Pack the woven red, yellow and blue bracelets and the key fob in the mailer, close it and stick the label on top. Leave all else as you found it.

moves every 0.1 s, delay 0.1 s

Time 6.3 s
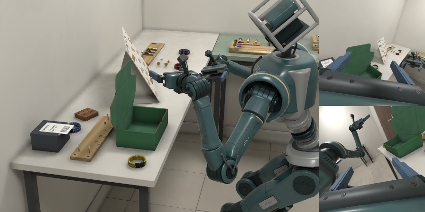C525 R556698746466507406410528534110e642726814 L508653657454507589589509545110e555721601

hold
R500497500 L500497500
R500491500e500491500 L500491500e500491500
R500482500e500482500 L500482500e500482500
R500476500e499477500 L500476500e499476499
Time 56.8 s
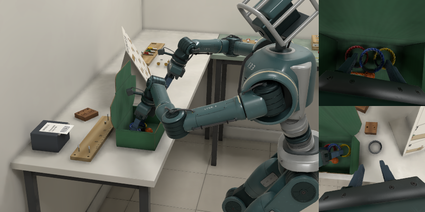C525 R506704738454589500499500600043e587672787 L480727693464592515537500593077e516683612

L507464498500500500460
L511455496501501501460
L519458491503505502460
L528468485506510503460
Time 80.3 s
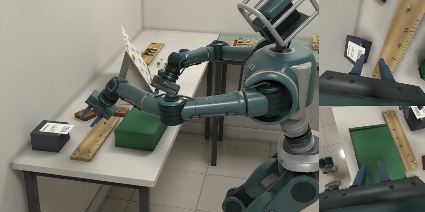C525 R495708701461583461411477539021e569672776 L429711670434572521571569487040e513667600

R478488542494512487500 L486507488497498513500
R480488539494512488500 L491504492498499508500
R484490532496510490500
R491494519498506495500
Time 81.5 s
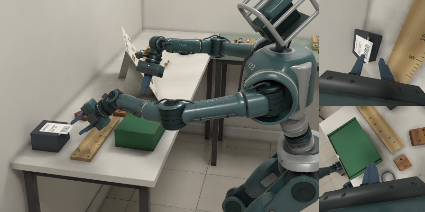C525 R485702721471587459419500558000e568669775 L420715668423562517560579486040e513671606

L481502504500501500500
L486500503500501500484
L491496502
L496493501500500500472
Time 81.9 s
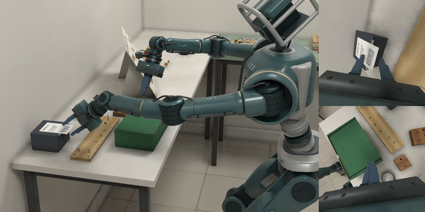C525 R485702721471587459419500558000e568669775 L413716669424562518560579485035e514671615

L498492500
L499493500
L500496500
hold
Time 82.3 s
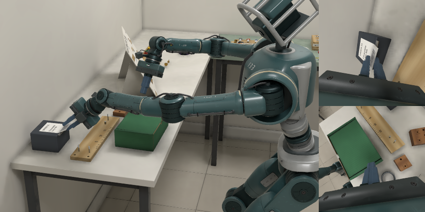C525 R485702721471587459419500558000e568669775 L412713670424562518560579485012e514670615

hold
L500500500500500500488
hold
hold
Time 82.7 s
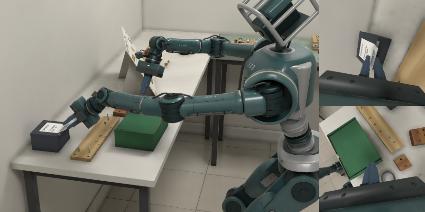C525 R485702721471587459419500558000e568669775 L412713669424562518560579485004e513670615

hold
L500499500
L498490500
L496479501
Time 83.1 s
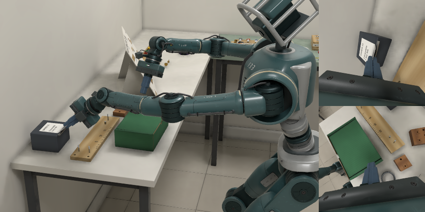C525 R485702721471587459419500558000e568669775 L412713669424562518560579486000e513669615

L494469501
L496467502
L504465504
L514468507
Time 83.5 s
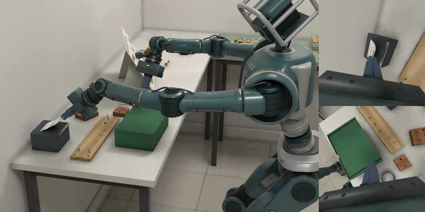C525 R485702721471587459419500558000e568669775 L410700670424562518560579486000e513663615

L530479509
L543492512
L551499513500501500500
L552500514
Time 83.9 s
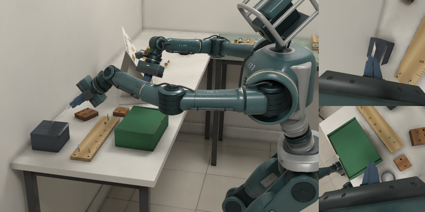C525 R485702721471587459419500558000e568669775 L424693674423562518560579485000e512659604

L551500513500501500500
L552501514
L552501514
L551501514500501500500
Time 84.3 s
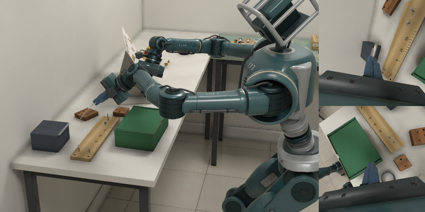C525 R485702721471587459419500558000e568669775 L446693680424561519560579484000e513659598

L551501514
L551501513
L552501514500501499500
L551501514
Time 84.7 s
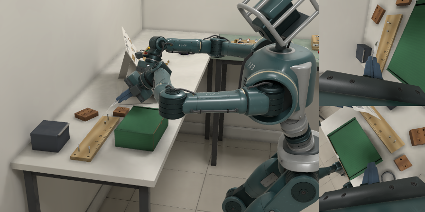C525 R485702721471587459419500558000e568669775 L468693685424561520559579484000e513659599

L547501514
L539501511
L524500506500500500500
L508500502
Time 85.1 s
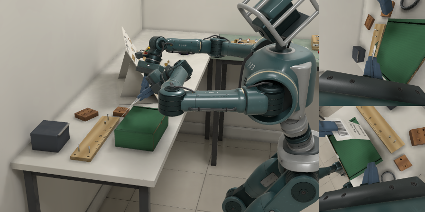C525 R485702721471587459419500558000e568669775 L486693690424562521559579484000e512659605

hold
hold
R495503487 L505509499
R489506473 L511518498
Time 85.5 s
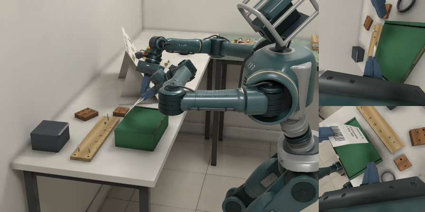C525 R485702721471587459419500558000e567669774 L487693690424561521559579484000e512659605

R484509462 L514525497
R482509460 L514527496
R483511459 L513526497
R486514462 L510524497
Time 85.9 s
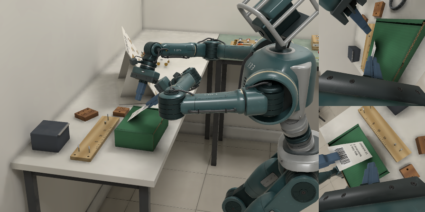C525 R478705705471587459418500558000e557670764 L492704689424562521559579484000e512665606

R492517468 L508521498
R496519478 L506517498
R499518489 L503510499
R499517496 L501504500
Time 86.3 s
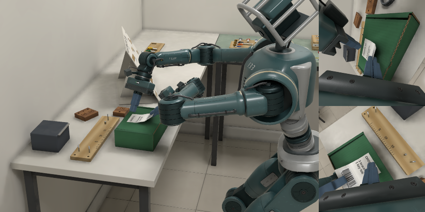C525 R475713693471587459419500558000e553673757 L495712688424562521559579484000e513669606

R500514500
R500510500 L500499501500501500514
R500509500
L500500500
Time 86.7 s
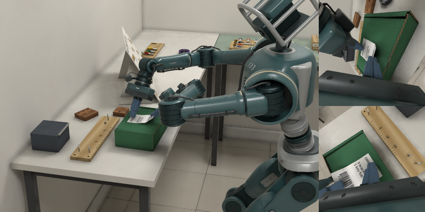C525 R475716693470586459419499558000e554675757 L496712688424561521559579483007e513669606

hold
L500500499
L508495497e499493501
L517492493e498485501
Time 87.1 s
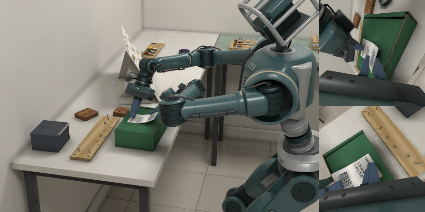C525 R475716693470586459419499558000e554675757 L496712688424561522559579483014e513668606

L525499485e499485500
L526512477500499500486e499486497
L517528480e500498498
L505537489e501513499
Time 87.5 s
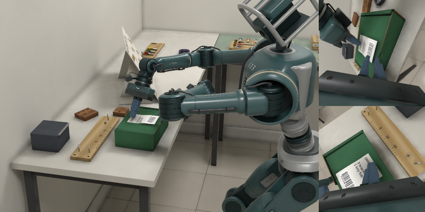C525 R475716693470586459419499558000e554675757 L506713681424561521559579484005e512664605

L495532498
R501509500 L490518502
R506509499 L492507502
R513509497
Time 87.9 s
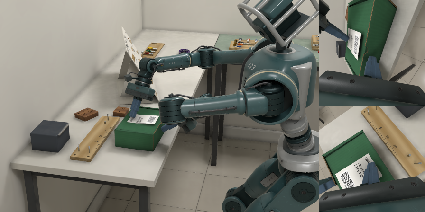C525 R475716693470586459419499558000e554675757 L505724680424561521559579484000e513668605

R520509495
R524509493
R526509492
R526509492
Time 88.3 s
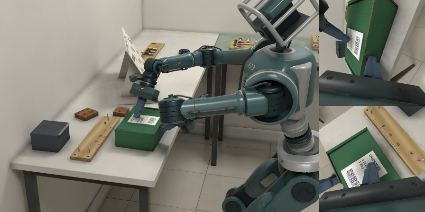C525 R481716691468586460419497559000e557676762 L505724679424561521559579484000e513668605

R526509493
R526509492
R523509493
R520507494 L498500500500500500540
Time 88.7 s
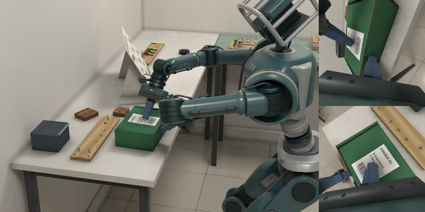C525 R490716689468586460419497559000e560677765 L505724679424562521559579484000e513668605

R514498500 L501494493500500500540
R508487508500499497540 L501486484500500499540
R505475521500500498540 L497479473498500495540
R508471531500500499540 L491477464497500491534
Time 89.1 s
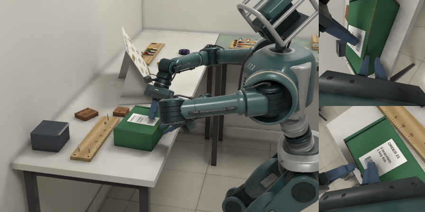C525 R494713690470586460419499558007e562674768 L505721675425563521561578483025e513664597

R511473538500500500540 L487475459497500488500
R512475540500500500534e524486525 L486475459497500488500
R513477542e526486524 L486475459496500488500
R513477542 L486475459496500488500
